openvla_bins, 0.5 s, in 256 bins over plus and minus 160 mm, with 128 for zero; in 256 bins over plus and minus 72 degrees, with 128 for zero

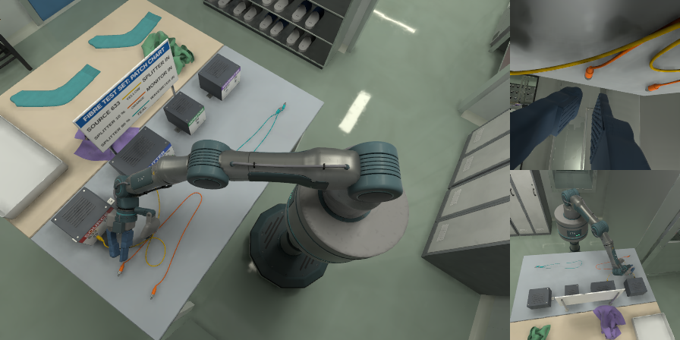R -456 298 946, -15 98 12, 97 17 -18, 17. Base. Camera 1082, 8 -38 -92

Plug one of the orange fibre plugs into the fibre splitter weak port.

115 160 134 128 128 129 49 128 128 128
